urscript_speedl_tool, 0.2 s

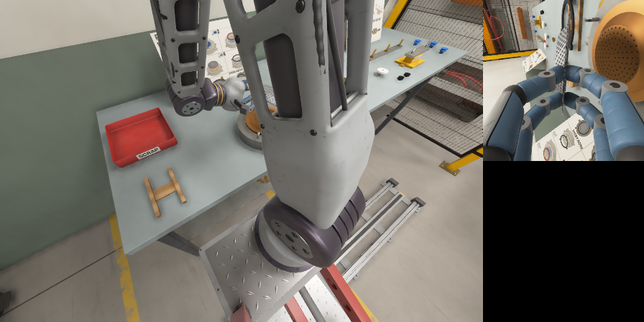R 56 313 492, 76 34 55, -28 94 -19, 0, tips 19 -3 146, 18 7 146, -18 5 146, -18 -6 145. Base. Camera 490, 0 82 57, 100 0 0

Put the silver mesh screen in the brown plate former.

speedl(in_tool([0.046, 0.097, -0.037, 0.00, 0.00, 0.00]), a=5)
rq_move(255)
set_thumb([0.000, 0.000, 0.000])
set_index([0.000, 0.000, 0.000])
set_middle([0.000, 0.000, 0.000])
set_ring([0.000, 0.000, 0.000])
set_base([0.000, 0.000, 0.00])
